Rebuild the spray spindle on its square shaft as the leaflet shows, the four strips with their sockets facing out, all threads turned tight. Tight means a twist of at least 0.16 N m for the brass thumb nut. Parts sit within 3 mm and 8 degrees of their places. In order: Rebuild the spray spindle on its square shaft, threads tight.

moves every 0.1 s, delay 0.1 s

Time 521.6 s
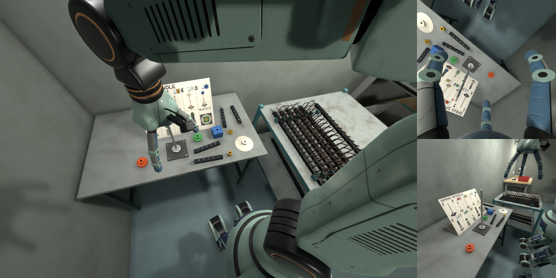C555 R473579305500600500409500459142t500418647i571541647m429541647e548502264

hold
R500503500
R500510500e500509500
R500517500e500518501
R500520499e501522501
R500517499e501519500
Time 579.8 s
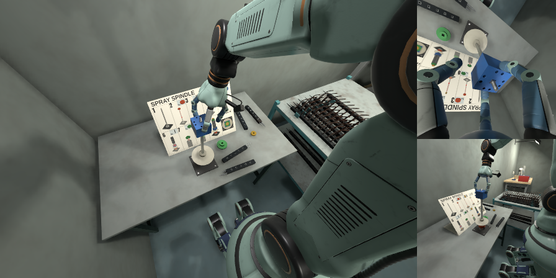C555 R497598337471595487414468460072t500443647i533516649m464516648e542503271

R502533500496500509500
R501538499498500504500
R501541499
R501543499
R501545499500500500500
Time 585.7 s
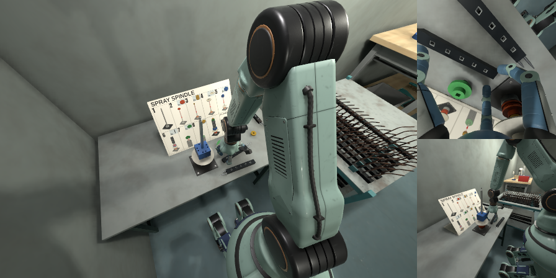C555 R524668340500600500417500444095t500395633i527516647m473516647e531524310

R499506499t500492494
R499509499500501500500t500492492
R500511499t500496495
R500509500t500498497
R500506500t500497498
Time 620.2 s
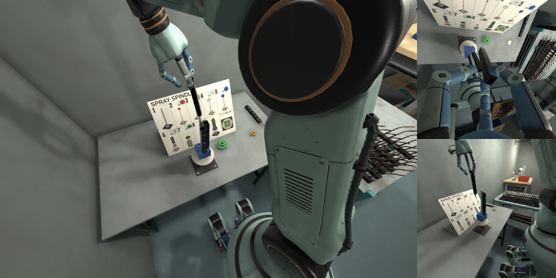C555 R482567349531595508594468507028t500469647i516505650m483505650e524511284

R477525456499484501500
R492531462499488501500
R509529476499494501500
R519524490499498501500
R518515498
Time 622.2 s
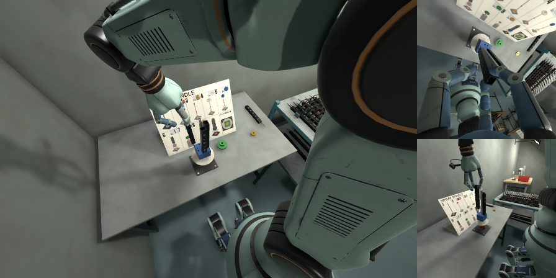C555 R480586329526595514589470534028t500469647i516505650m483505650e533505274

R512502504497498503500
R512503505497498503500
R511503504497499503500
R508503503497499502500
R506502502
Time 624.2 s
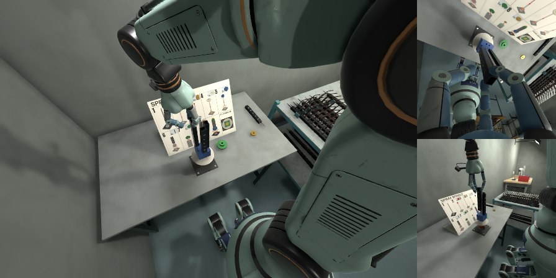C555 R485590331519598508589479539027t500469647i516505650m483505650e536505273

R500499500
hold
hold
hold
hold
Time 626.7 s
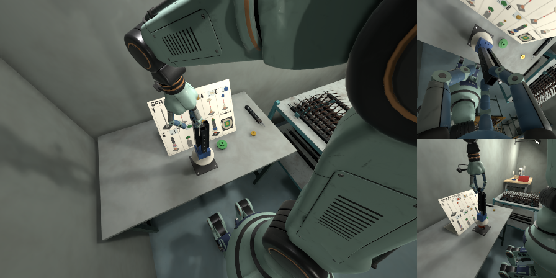C555 R487592332519598508589479539026t500469647i514505649m485505649e537504272

R500505500
R500505500
R500505500
R500505500
R500506500
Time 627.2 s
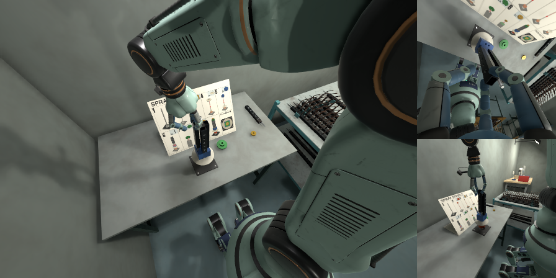C555 R487595332519598508589479539026t500469647i515505650m484505649e536505273

R500506500
R500505500
R500505500
R500505500
R500506500
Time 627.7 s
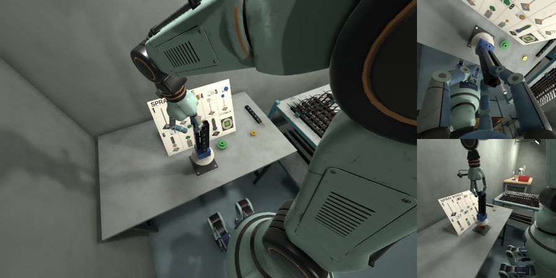C555 R487598332519598508589479539027t500469647i516505650m483505650e536505274

R500506500
R500505500
R501505500
R501506500
R500505500
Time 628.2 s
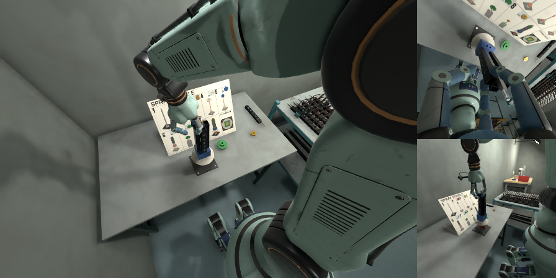C555 R487601332519598508589479539028t500469647i516505650m483505650e535505274

R500499500
R500499500
hold
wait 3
Ri506504500m496502500
Ri510506500m493504500
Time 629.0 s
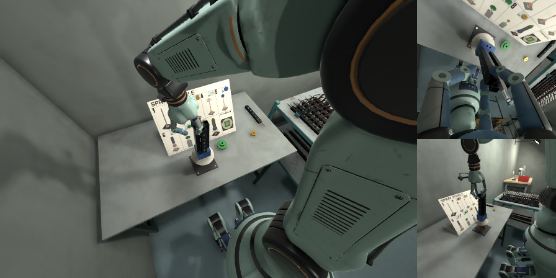C555 R487601332519598508589479539028t500469647i516506650m483505650e535505274

Rm491505500
Rm494504500
Ri500502499m500503499
Ri497501498m503502498
Ri496501498m503502498
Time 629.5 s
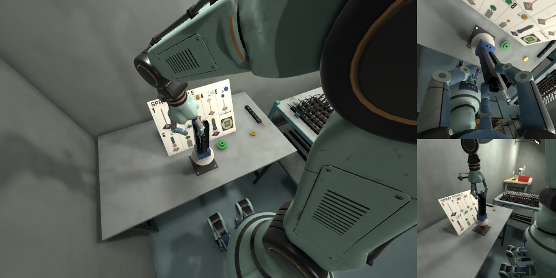C555 R487601332519598508589479539040t500469647i524511649m477510649e535505274

Ri498500498
Ri499500499m500501499
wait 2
R495496498i506504500m494504500
R489490496
R481480492
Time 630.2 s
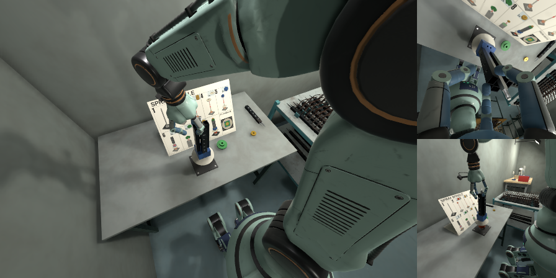C555 R486600331519598508589479539041t500469647i524513647m476513647e534505274

R477470490
R489462496
R507460504499499501500
R521471512498497502500
R526484516498496502500
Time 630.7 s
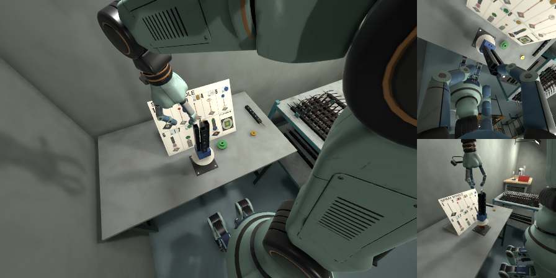C555 R482582330518598508589480541046t500469647i527516647m473515647e536504272

R520494514499497501500
R512498508500497501500
R505500504
R502500501
hold
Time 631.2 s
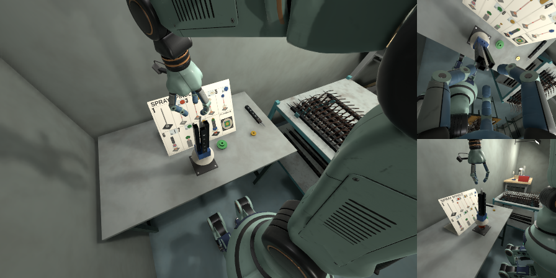C555 R490579335515599508587483546046t500469647i527516647m473515647e540503270

hold
B502498500
B507493500
B514485500
B520477500
B525472500
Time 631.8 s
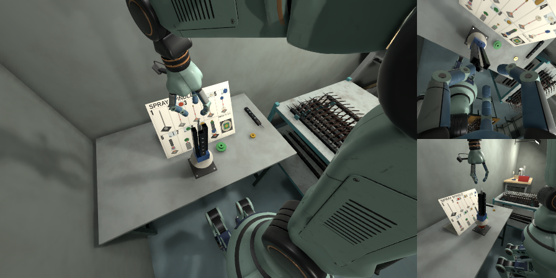C555 R490579335515598508587483546046t500469647i527516647m473515647e540503269

B528469500
B529469500
B527471500
B524474500
B518479500
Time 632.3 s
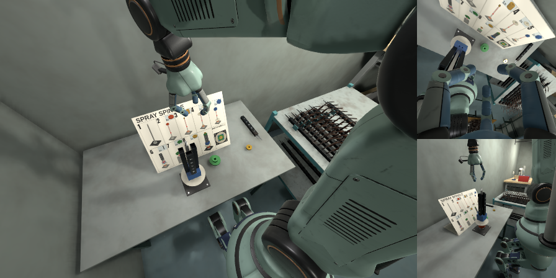C555 R490579335515599508587483546046t500469647i527516647m473515647e539503268

B512487500
B505495500
hold
hold
hold
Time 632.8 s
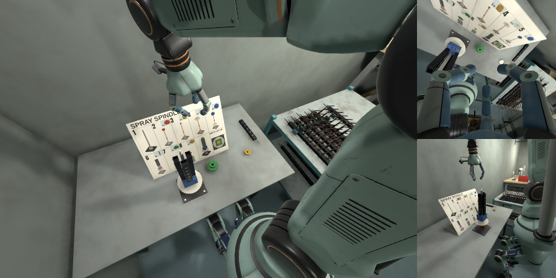C555 R490579335515599508587483546046t500469647i527516647m473515647e540503270

hold
hold
hold
R504500504
R510502510499500501500
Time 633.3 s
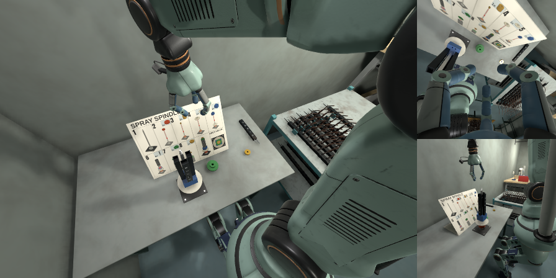C555 R490579335515599508587483546046t500469647i527516647m473515647e540503270

R521508520498498503500
R530514528498496504500
R537521534497491505500
R540528536496485506500
R541533536495481507500
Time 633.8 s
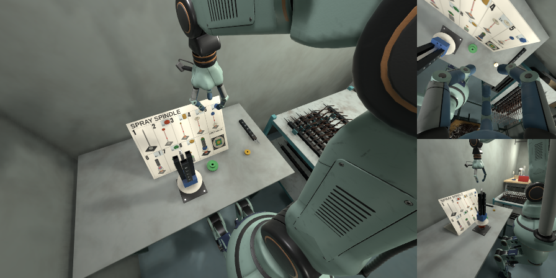C555 R504587349507600504583492555046t500469647i527516647m473515647e540504272

R539536534494479508500
R538539534493477508500
R536540534492475506500
R535541534491474505500
R534542533491473505500
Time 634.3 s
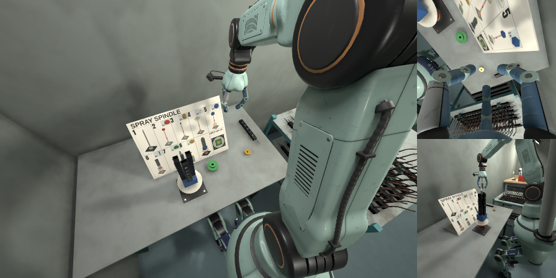C555 R524607368494599489552512585046t500469647i527516647m473515647e539511292

R532543533491472504500
R530544534490472503500
R529545534491473501500
R527546533492474500500
R525548532493474500500
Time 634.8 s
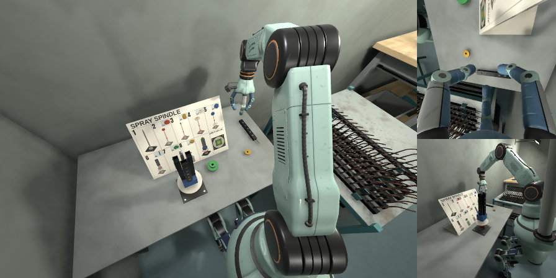C555 R541631386499595469503531595046t500469647i527516647m473515647e543535323

R522549532495476499500
R518549528498479499500
R514548523500482499500
R509543516501486499500
R504536510501490499500
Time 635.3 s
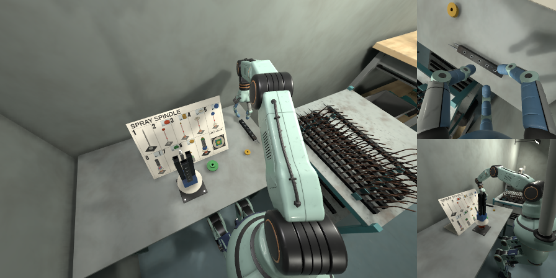C555 R552657401513592464467538586046t500469647i527516647m473515647e545568341

R501524505501494499500
R500513502501497500500
R499505501
R499502500
R500501500
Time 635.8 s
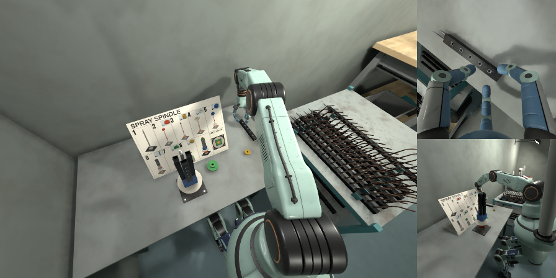C555 R553667403516593466460538583046t500469647i527516647m473515647e545578343

hold
hold
hold
R498503501
R498506501
R498509501
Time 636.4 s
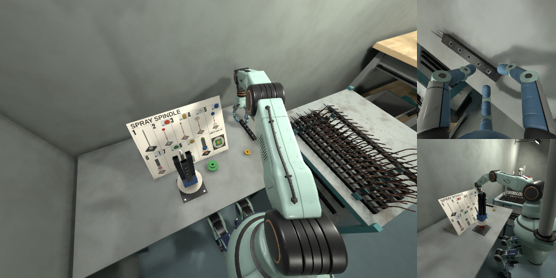C555 R553668403516593466460538584046t500469647i527516647m473515647e544579344

R499510501501500499500
R499509501
R499507500500500500500
hold
hold
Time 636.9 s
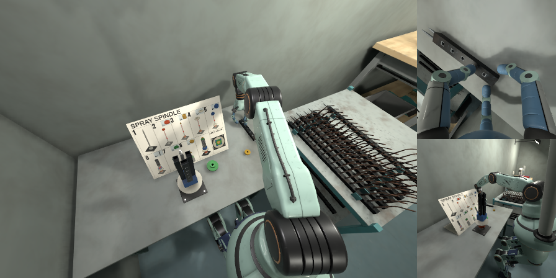C555 R552673403517593466460538584046t500469647i527516647m473515647e544582344

hold
Ri491495500m509495500
Ri492495502m508496502
Ri492495502m508496502
Ri490495500m509495500
Ri488493498m511493498
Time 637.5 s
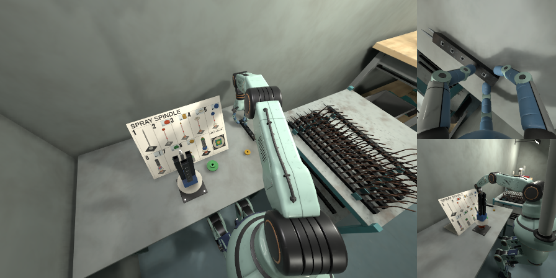C555 R552672403517593466460538584036t500469647i520511649m480512649e544582344

Ri489494497m512493497
Ri485493495m514494496
Rm515496496
Ri485497495
Ri486498495
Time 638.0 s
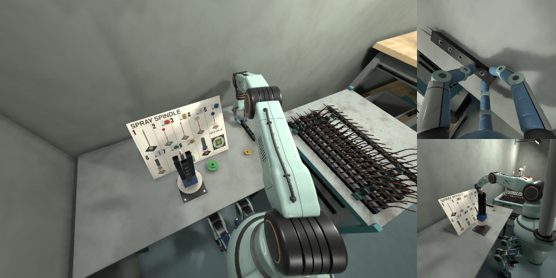C555 R552672403517593466460538584028t500469647i516505650m483506650e544582344

hold
Rm514498494
R500499500
R501493500501500501500
R501484499503500501500
R502471496505500502500
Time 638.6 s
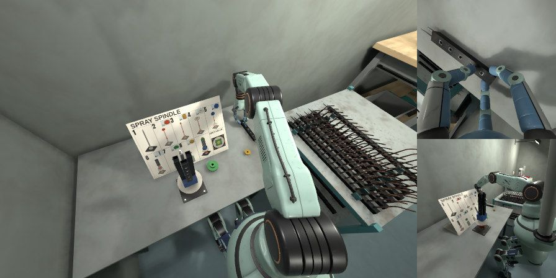C555 R552671403516593467460537584028t500469647i516505650m483506650e544581344

R503460493508500504500
R505455489510500505500
R507456485511500506500
R509458481512500506500
R511458477513500507500
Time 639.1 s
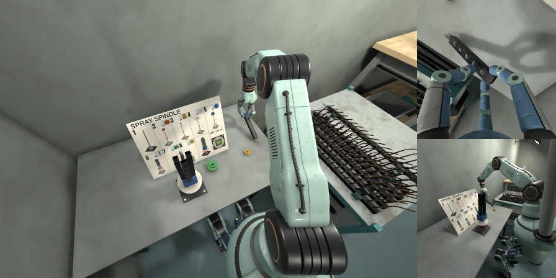C555 R554651399509598483458519589028t500469647i516505650m483506650e546550333

R514458471513500507500
R517458465513500507500
R519460459512500506500
R521461453510500505500
R522464450506499504500
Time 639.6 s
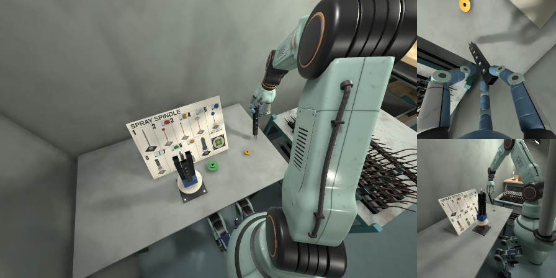C555 R562629383496600509457491590028t500469647i516505650m484506650e550519306

R519466451503496503500
R504464459502487501500
R484461469501477501500
R466464483500469501500
R456470495499465501500
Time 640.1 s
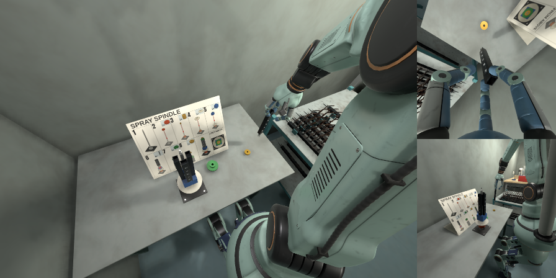C555 R566608359489598517442480579027t500469647i516505650m484506650e547505278

R453475501499464501500
R453479502500464502500
R455482502500464503500
R456484501499463503500
R456485501499463503500
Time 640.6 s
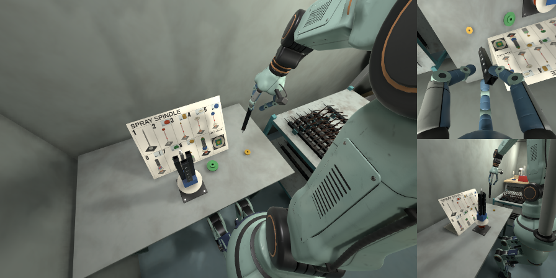C555 R542595357479597507406478526027t500469647i515505650m484505650e544504273

R458486499499464503500
R459488497499464502500
R459489496499464502500
R458489495498464503500
R458489493498464502500
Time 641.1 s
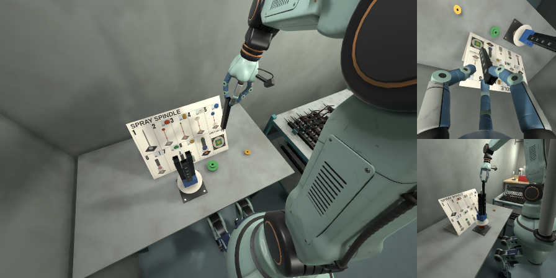C555 R519587355477597490412475461026t500469647i515505650m484506649e542505278

R459491490499464502500
R459491487498464502500
R459492484498465501500
R458493480498465501500
R458495474498465501500
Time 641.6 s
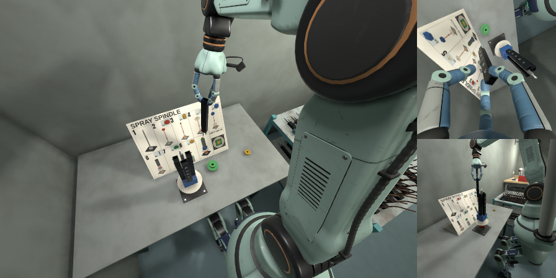C555 R496582348488596474458472414026t500469647i515504650m484505649e536509285

R459496469498464501500
R462499462499466501500
R467502457499469501500
R479505458499475500500
R490508464500481500500
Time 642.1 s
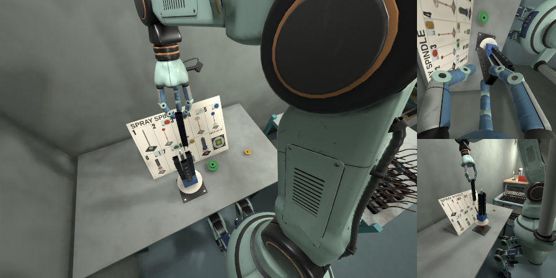C555 R476581330506595470519470407027t500469647i516504650m483506650e528510284

R498508476500488501500
R502505487499494501500
R502502494
hold
R500500500
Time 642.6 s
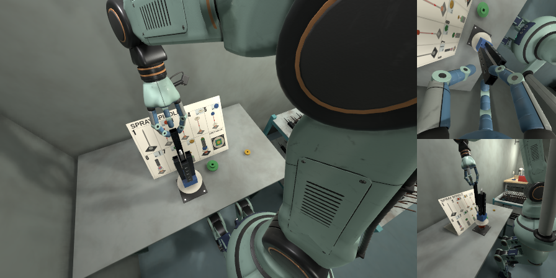C555 R474584318512595472538470413027t500469647i516504650m483506650e529508279

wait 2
R500500500
R500501498501500500500
R502502496502501500500
R503503493502501501500
R504503491503501501500
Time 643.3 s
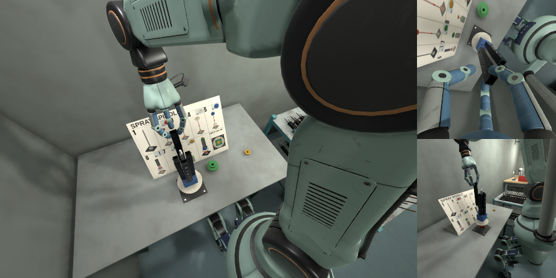C555 R474585317512596473537471412027t500469647i516504650m483506650e530507278

R505503489504502501500
R504504489504502502500
R504504490503501502500
R503503493502501501500
R502503496
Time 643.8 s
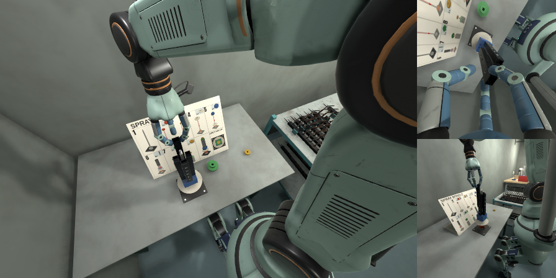C555 R476587312508597479536477409027t500469647i516504650m483506650e536505272

R501502498501500500500
R500501499
hold
hold
R500500500
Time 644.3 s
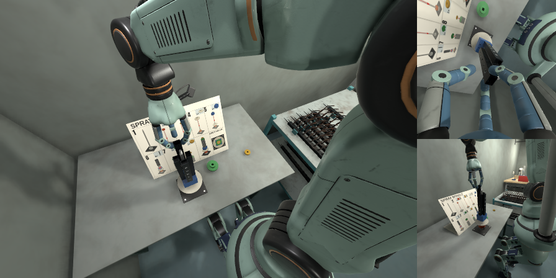C555 R477588310508598480535479409027t500469647i516504650m483506650e537504271

hold
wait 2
R500500501
R500501501
R500501501
hold
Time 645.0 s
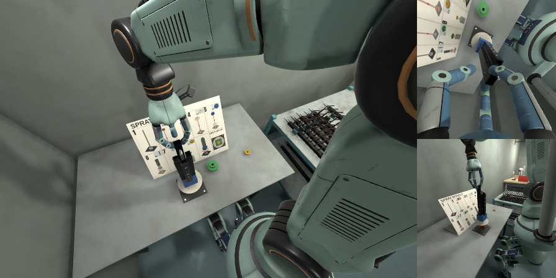C555 R477589311508598480535479409027t500469647i516504650m483506650e537504271

R500500501
R500501501
R500503501
R500505500
R500505500
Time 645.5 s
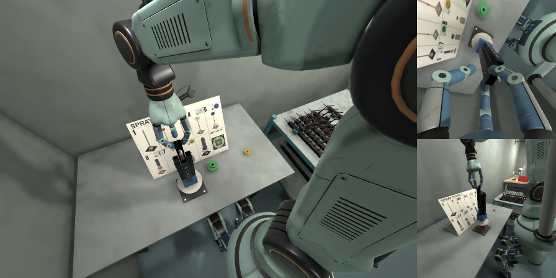C555 R477590311508598480535479409027t500469647i516504650m483506650e537504272

R500505500
R500506500
R500506500
R500505500
R500505499
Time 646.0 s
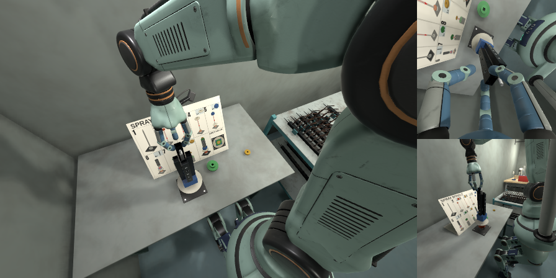C555 R477593311508598480535479409027t500469647i516504650m483506650e536505272

R500505499
R501505499
R501505499
R500505499
R500506500
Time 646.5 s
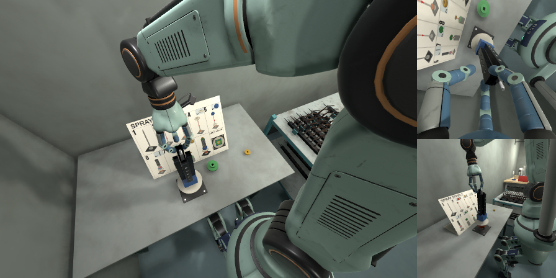C555 R477596310508598480535479409027t500469647i516504650m483506650e536505273

R500506500
R500505500
R500505499
R500506500
R500506500
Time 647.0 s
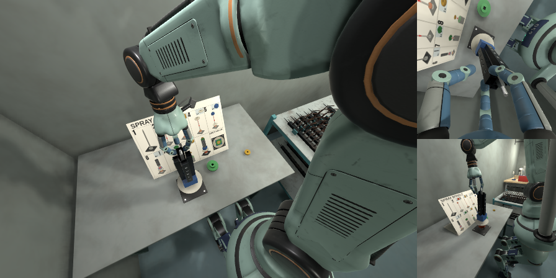C555 R477599310508598480535479409027t500469647i516504650m483506650e535505273

R501505500
R500505500
R500505500
R500499500
hold
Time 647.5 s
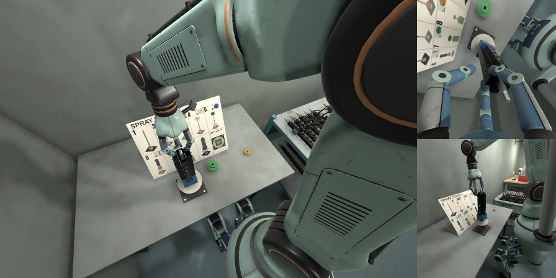C555 R477601310508598480535479409027t500469647i516504650m483506650e534505274

hold
hold
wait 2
Ri507504500m496503500
Ri510506500m493504500
Rm490505500
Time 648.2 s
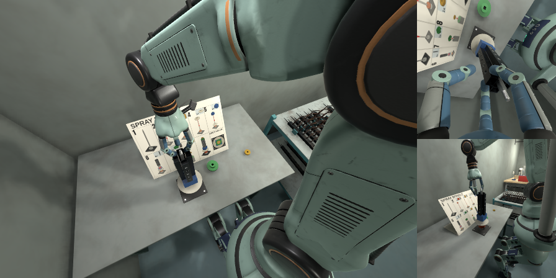C555 R477601310508598480535479409030t500469647i519506650m482507650e534505274

Ri506504500m494503500
Ri499501500m500501500
Ri497499499m504499499
Ri496499499
Ri497499500
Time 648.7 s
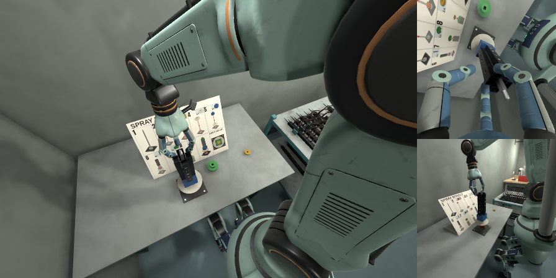C555 R477601310508598480535479409038t500469647i523509649m478510649e534505274

Ri498501500m501500500
Ri499502499m500502499
Ri500502498m500502498
hold
Rt500501500i506505499m494505499
R498496505t500498499i508506499m492506499
R496490513t500498500m493505500
